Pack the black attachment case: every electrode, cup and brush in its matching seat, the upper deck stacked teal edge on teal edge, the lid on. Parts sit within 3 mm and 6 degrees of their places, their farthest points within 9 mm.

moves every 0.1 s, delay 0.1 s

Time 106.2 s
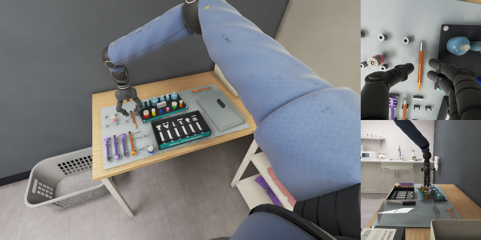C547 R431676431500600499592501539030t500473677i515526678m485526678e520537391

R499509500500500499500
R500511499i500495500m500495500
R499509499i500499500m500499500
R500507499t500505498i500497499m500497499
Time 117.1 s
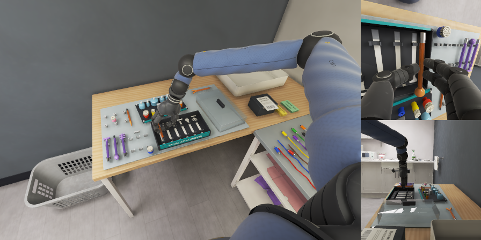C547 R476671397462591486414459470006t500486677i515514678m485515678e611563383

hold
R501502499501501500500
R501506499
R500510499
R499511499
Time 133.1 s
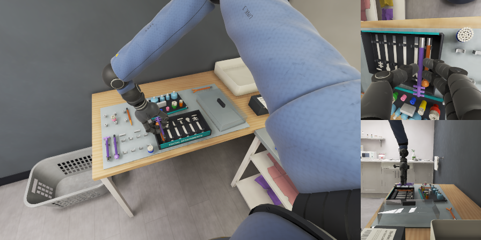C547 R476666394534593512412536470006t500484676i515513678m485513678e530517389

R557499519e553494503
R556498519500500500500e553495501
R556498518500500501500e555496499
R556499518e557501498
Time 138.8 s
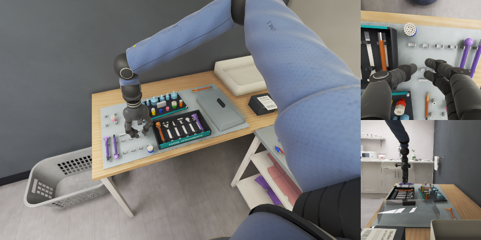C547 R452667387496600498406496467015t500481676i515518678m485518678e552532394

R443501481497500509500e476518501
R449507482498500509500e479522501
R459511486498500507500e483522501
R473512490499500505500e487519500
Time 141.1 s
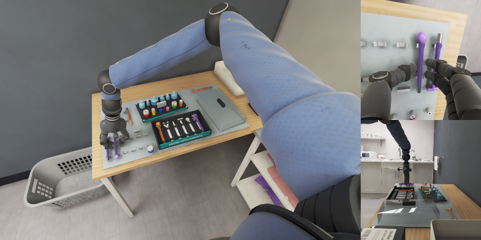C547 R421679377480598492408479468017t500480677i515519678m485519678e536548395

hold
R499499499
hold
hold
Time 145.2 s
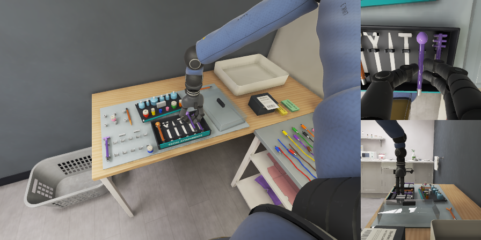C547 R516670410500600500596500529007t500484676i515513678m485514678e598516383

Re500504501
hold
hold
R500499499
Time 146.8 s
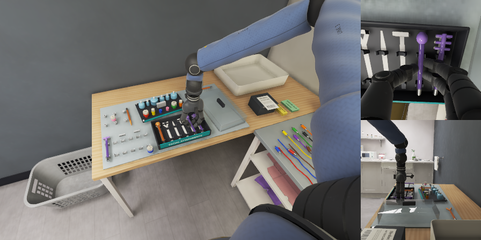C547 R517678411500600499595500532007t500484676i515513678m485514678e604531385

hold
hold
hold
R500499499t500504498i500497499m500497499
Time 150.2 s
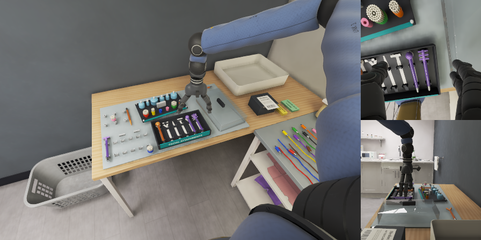C547 R521663424500600499600500510145t500413679i515581681m485581681e610531382

R500498499500501500500t500502500i500499500m500498500
R501495502500502500500t500511500i500489500m500488500
R502491506500504500500t500513500i500488500
R503489514500508500500t500511499i500490499m500490499
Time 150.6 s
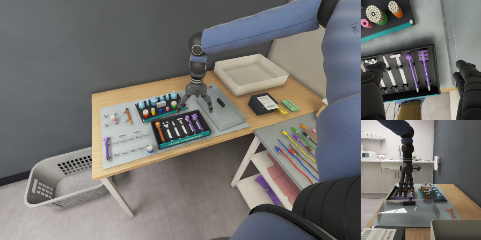C547 R521663424500600499600500509152t500410677i515588678m485588678e610530382

R506490522500512500500t500508499i500490499m500490499
R509493532500516500500t500506500i500489500m500489500e494502503
R511496539501520500500t500506500i500488500m500488500e490503505
R512498545501523499500t500506500i500488500m500488500
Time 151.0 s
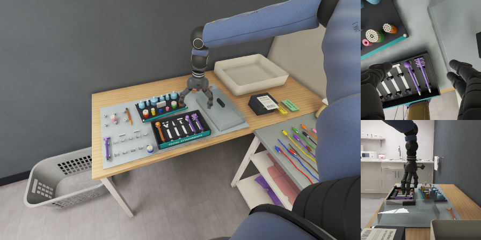C547 R524660434499600499600501492123t500425676i515571678m485571678e610530382

R513498546501524499500t500507500i500488500m500488500
R513498546501524500500t500508500i500488500m500488500
R512497546501524500500t500508500i500488500m500488500
R513498546501524500500t500509500i500488497m500488497
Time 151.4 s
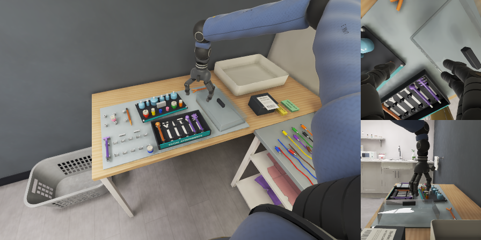C547 R529660453499600499591500459101t500433677i515557678m485557678e605533385

R513498546501524499500t500509500i500488492m500488492
R513499546501524499500t500510500i500488487m500488487
R512499546502524499500t500510500i500488485m500488485
R513503546502524499500t500510497i500489490m500489490
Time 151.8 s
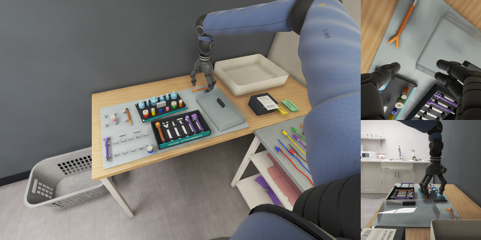C547 R535660473499600498572499430074t500444677i515541671m485541671e595538389

R513508545501523499500t500512490i500490495m500489495
R511515539501521499500t500512485i500491498m500490498
R508522532502517499500t500512485i500494499m500494499
R507526523502513499500t500510491i500494500m500494500
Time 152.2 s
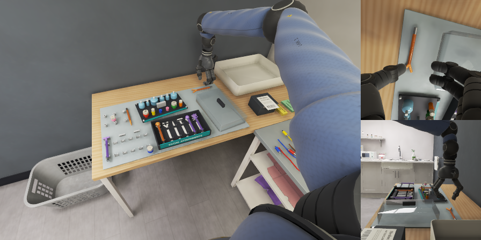C547 R540664492499600498545499411046t500459668i515528661m485527661e579546393

R505527515502508499500t500508496i500495500m500496500
R502525507501504500500t500506499
R500524501t500505500
R499518498t500507500m500499500
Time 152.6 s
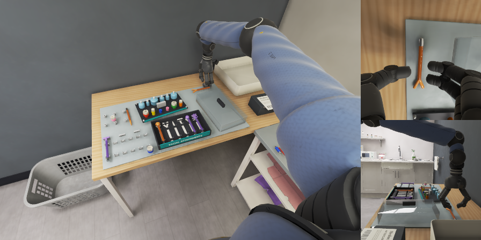C547 R543675500499600499532499405029t500470658i515522660m485522660e565559395

R500511497t500503500
R500504497
R500500497501500499500t500500499i500499500m500499500
Rt500502499i500497499m500498499
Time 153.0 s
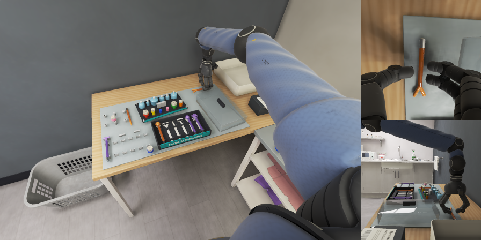C547 R542681500499600499532499405024t500475658i515521660m485521660e563563395

Rt500501500i500499500m500499500
R500498496t500502500i500499499m500499499
R500501495t500502501i500501500m500501500
R499506495
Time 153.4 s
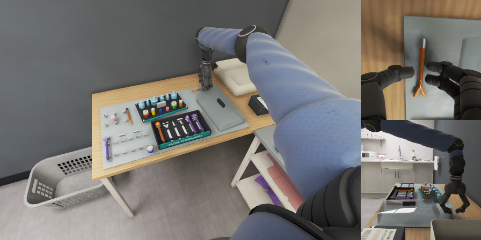C547 R542681500500600500532500405021t500476658i515519660m485520660e563563395

R499509495
R499508496
R500506497
R500504497
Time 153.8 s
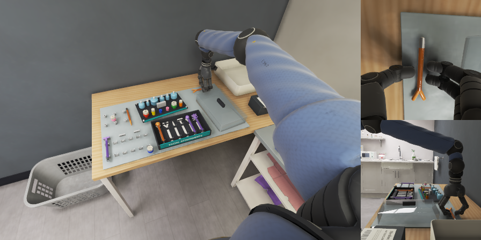C547 R542685500500600500532500405020t500478659i515520660m485520660e563565395

hold
hold
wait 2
Rt500505500i500496500m500496500
hold
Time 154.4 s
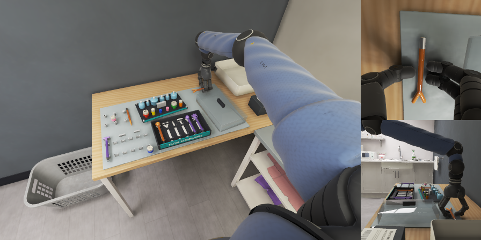C547 R542686500500600500532500405020t500478658i515520660m485520660e562566395

Ri500496500m500496500
Rt500503500i500496500m500496500
Rt500503500i500496500m500496500
Ri500496500m500496500
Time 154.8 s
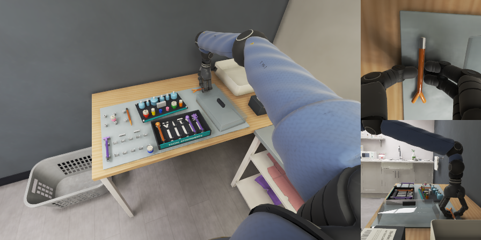C547 R542686500500600500532500405012t500482658i515516660m485517660e562566395

Rt500503500i500495500m500496500
Rt500499500i500501500m500501500
Rt500501498i500499499m500499499
Rt500502498
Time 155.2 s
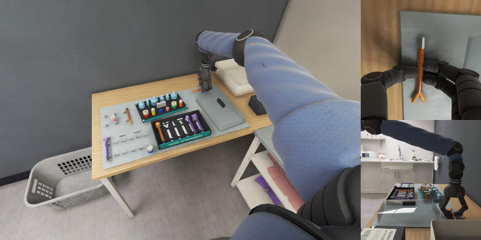C547 R542686500500600500532500405007t500484659i515513660m485514660e562566395

R500497496t500503499i500498499m500498499
R500490496
R499480495500501501500
R497468491500503501500
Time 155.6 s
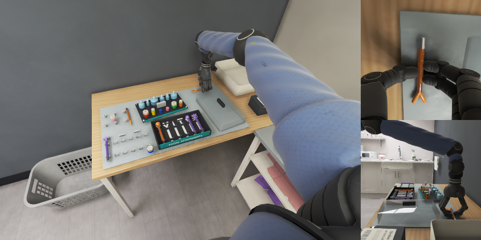C547 R542686499500600500532500405007t500484658i515513660m485514659e563565395

R494462483500506500500
R486465471499511499500e526475498
R479474460497517500500e526482497
R473486451496521500500
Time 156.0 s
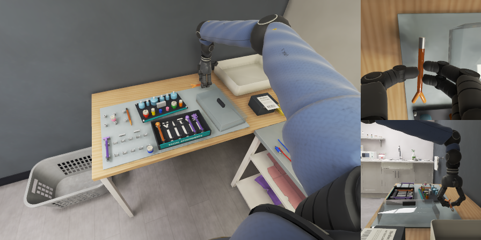C547 R539672493500600500524500403007t500484658i515513660m485514659e576553394

R470495447496523500500e521494496
R469499444496524500500e519495496
R469499444496525501500e518495496
R470499444496524501500e515496496
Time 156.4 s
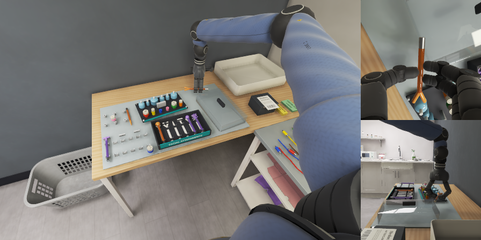C547 R529668475500600497496497400007t500484658i515513660m485514659e589548391

R470499444496524501500e514500496
R469500444496524502500e514506496
R469499444496525502500e509501497
R469499444496525502500e509500497
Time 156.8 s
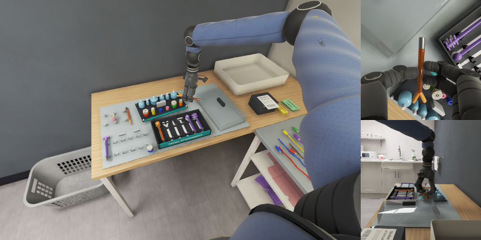C547 R517667453497600494462493408007t500484658i515513660m485514659e597546389

R469500444496524502500e510507498
R470500444497524503500e511514496
R469498444497524503500e509513497
R470501443497525503500e508517497
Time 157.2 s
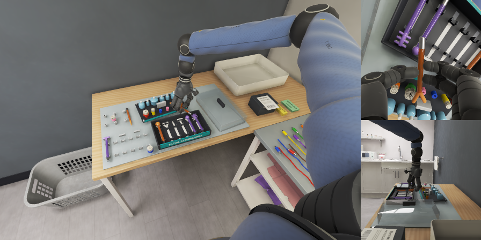C547 R503668427491599492430488430007t500484658i515513660m485514659e602547387

R470499447497524503500e505515499
R473508450497521503500e501517501
R477513459498517502500
R484515471499512502500
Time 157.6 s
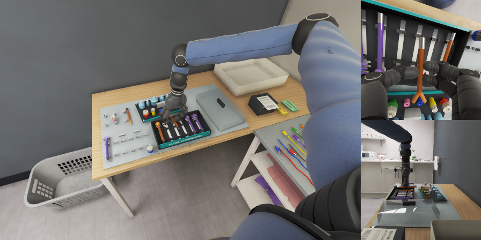C547 R491670406486599493411484457007t500484658i515513660m485514659e604553387

R491511484499507501500
R497505493
hold
R499498499500500501500
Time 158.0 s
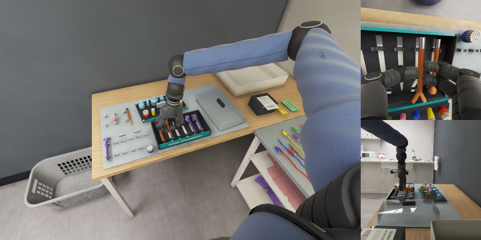C547 R486675398484599494407483468007t500484658i515513660m485514659e602557387

hold
hold
R500502500
R501506500
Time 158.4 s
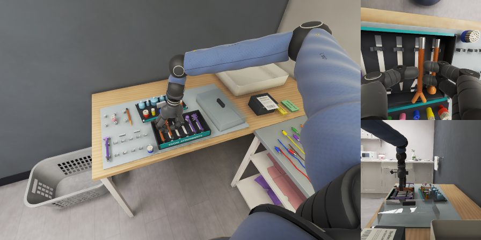C547 R486675398483598494407482468007t500484658i515513660m485514659e603558387

R501508500500501500500
R500508500
R499508499
R499508499
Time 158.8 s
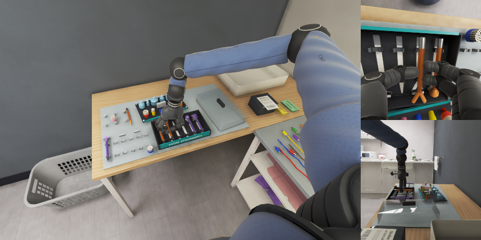C547 R487678398483598493407482469007t500484658i515513660m485514659e603560387

R500506499
R500504499
R500503499
hold
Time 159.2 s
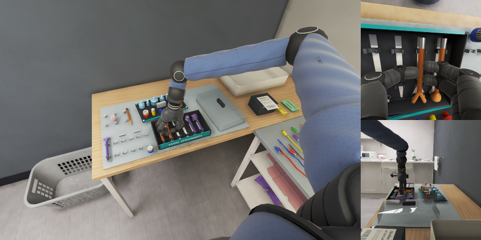C547 R487682398483598494407482469007t500484658i515513660m485514659e602562387

R500500498
hold
hold
hold
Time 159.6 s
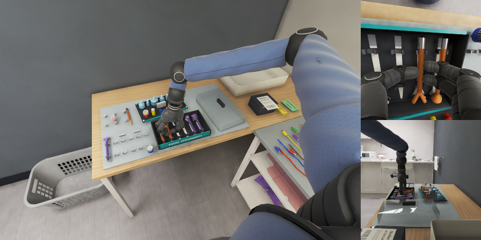C547 R487682398483598494407482469007t500485658i515513660m485514659e602562387

Rt500501500m500499500
Rt500499500i500499500m500499500
Rt500498500i500502500m500502500
Rt500497500i500503500m500503500
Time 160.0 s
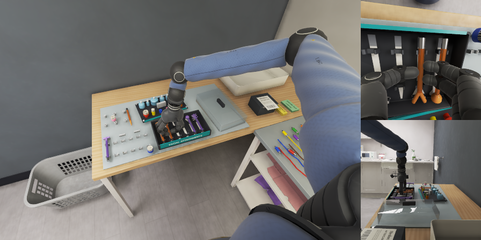C547 R487682398483598494407482469007t500484658i515513660m485514660e602562387

Rt500497500i500504500m500504500
hold
Rt500498500i500503500
hold
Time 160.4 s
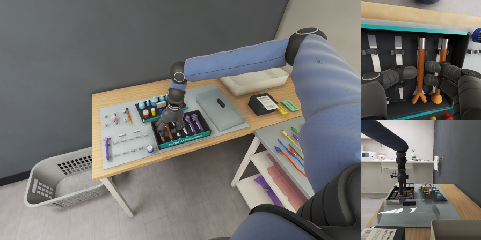C547 R487682398483598494407482469013t500481658i515516660m485517660e602562387

R499495499
R499489499
R498480500
R496471501e498483502
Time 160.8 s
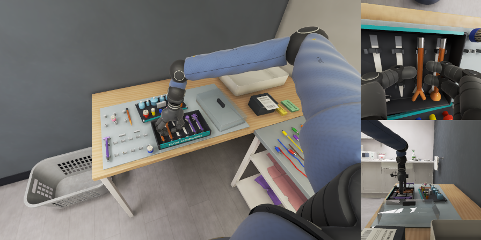C547 R487681398483598494407482469016t500480658i515519660m485518660e603561387

R489470505501500499500e489482505
R479478510501499498500
R467488517501499497500
R456496523501499496500
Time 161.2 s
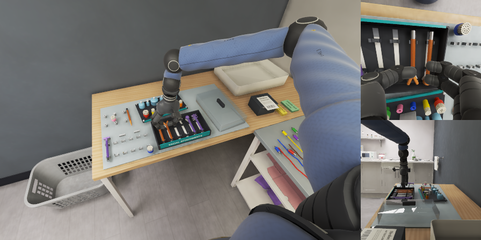C547 R482670401484599494407483469016t500480658i515519660m485518660e598555389

R449498527501499495500
R446499529502498495500e430496513
R446498529502498496500
R446497529503498496500
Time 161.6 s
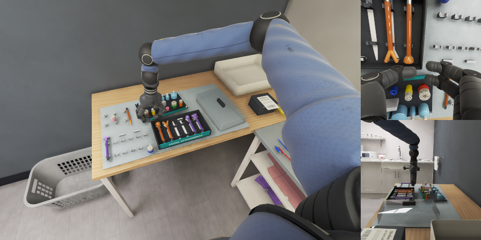C547 R463669411490599495406489467016t500480658i515519660m485518660e573553395

R446498529503499496500
R446504529503499496500e425501498
R449512527502499496500e422497493
R454521525503499496500e424500490
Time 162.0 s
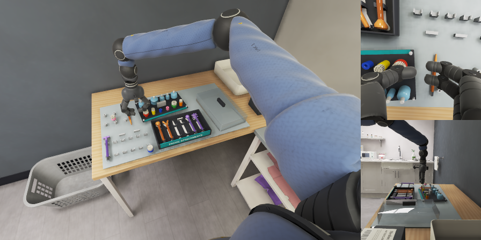C547 R438670426497600497407496464016t500480658i515519660m485518660e544552395

R464523519e441509489
R477519513502499499500
R489510508
R496505502502500500500
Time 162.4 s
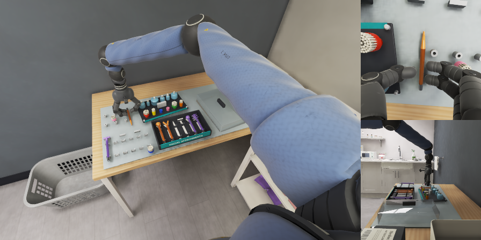C547 R426679433500600498407499463016t500480658i515519660m485518660e519554391

R499500499502500500500
hold
hold
R500504499t500498500i500502500m500503500
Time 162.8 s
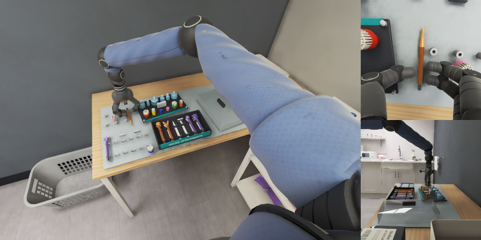C547 R425680434500600499407500463016t500480658i515519660m485518660e517555391

R499509499
R499512499m500502500
R500510499
R500507499
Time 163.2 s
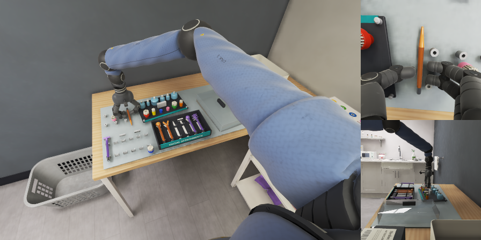C547 R424684434501600499407500463020t500478658i515521660m485521660e516557391

R500504499
hold
hold
Rt500505501i500496501m500496501
hold
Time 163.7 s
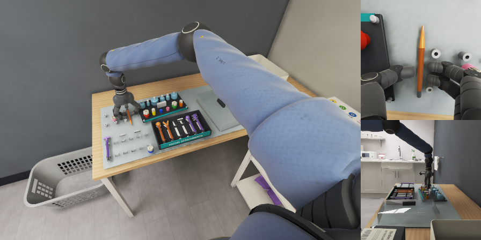C547 R424686434500600499407500463020t500478658i515521660m485521660e516559391

Rt500505500i500495500m500495500
R501500499500500500500t500504500i500495500m500495500
Ri500495500m500495500
R500500499t500503500i500495500m500495500
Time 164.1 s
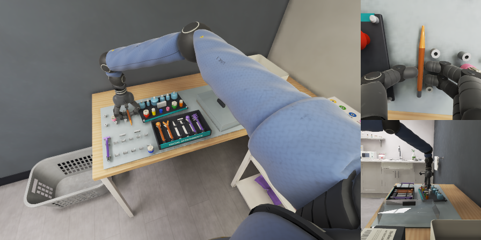C547 R424686434500600499407500463010t500483659i515516660m485516660e516559391

Rt500498500i500495500m500495500
Rt500500499i500499499m500499499
Rt500502498i500499499m500499499
hold
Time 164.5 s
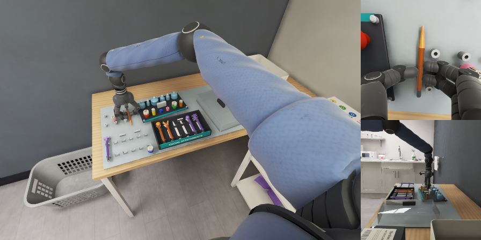C547 R424686434500600499407500463007t500483659i515513661m485513660e516559391

R501499499t500504498i500498499m500499499
R500494499t500503499
R500486499m500498499
R501472498500498500500
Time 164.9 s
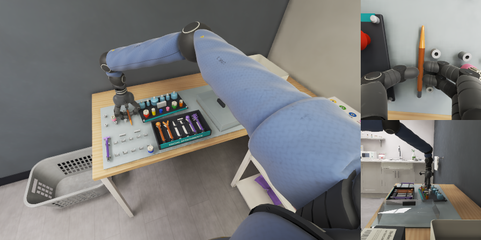C547 R425686434500600499407500463007t500485658i515513660m485514660e516559391

R503463497500495500500
R509465493501488499500e509475502
R516474490501479498500e511473502
R526485487501469497500
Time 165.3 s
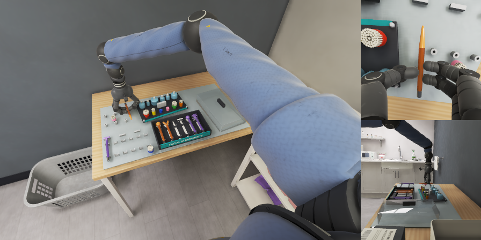C547 R426673433500600500411500455006t500485658i515513660m485514660e521549392

R532493485502461497500
R536500482503457497500
R535499482503456498500e531479503
R536498482503457498500e533478502
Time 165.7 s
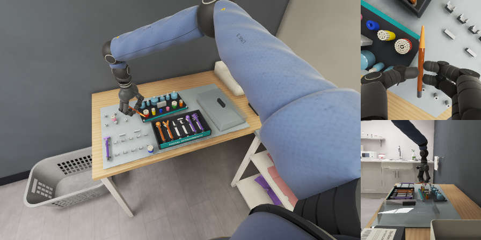C547 R439670427503600505445506417006t500485658i515513660m485514660e532539393

R536498482504457498500e536479501
R536498482504456499500e539481500
R536499482503456500500e542482499
R537498483503456501500e546482497
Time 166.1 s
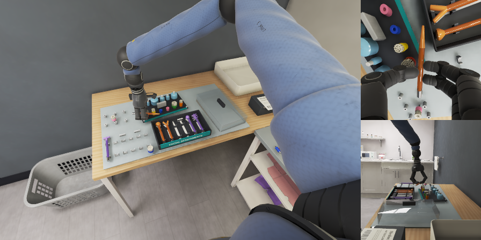C547 R452670421500599511497511401006t500485658i515513660m485514660e547529394

R537499483503457502500e548486496
R537499482503456502500
R536498483503456502500
R536499483502456503500e553494491
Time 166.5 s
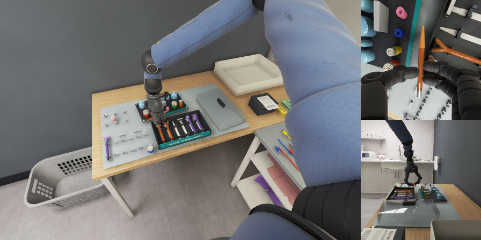C547 R469670414489598514563517424006t500485658i515513660m485514660e567522392

R537499484501456503500e552495489
R537498484500456504500e549497488
R536499484500457504500e547501488
R533502486500460504500e547517490
